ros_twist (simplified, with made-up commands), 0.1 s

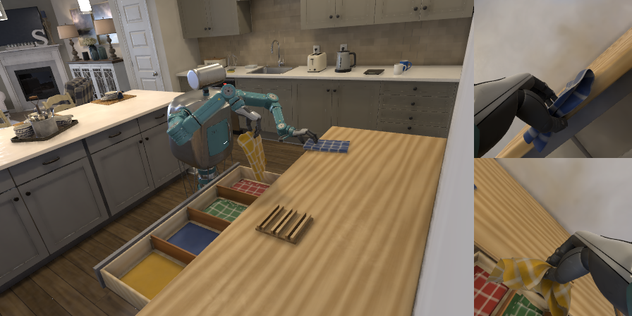R 581 -238 1117, 5 0 -100, 100 0 5, 2, tips 14 32 126, 22 47 124, 4 50 125. L 635 293 864, 72 1 -70, -70 1 -72, 36, tips 15 -18 125, 21 -71 126, 4 -69 125. Base. Camera 1303 -1304 1616, -56 71 -43, 81 58 -11

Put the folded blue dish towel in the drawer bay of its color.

right_twist: {linear: {x: 0.000, y: 0.000, z: 0.000}, angular: {x: 0.00, y: 0.00, z: 0.00}}
right_gripper: {position: 0.000}
right_thumb: {thumb_x: 0.000, thumb_y: 0.000, thumb_z: 0.000}
right_index: {index_x: 0.000, index_y: 0.000, index_z: 0.000}
right_middle: {middle_x: 0.000, middle_y: 0.000, middle_z: 0.000}
left_twist: {linear: {x: -0.009, y: 0.000, z: 0.009}, angular: {x: 0.00, y: 0.00, z: 0.00}}
left_gripper: {position: 0.027}
left_thumb: {thumb_x: 0.000, thumb_y: -0.013, thumb_z: 0.000}
left_index: {index_x: 0.000, index_y: 0.021, index_z: 0.000}
left_middle: {middle_x: 0.000, middle_y: 0.016, middle_z: 0.000}
cmd_vel: {linear: {x: 0.000, y: 0.000}, angular: {z: 0.00}}
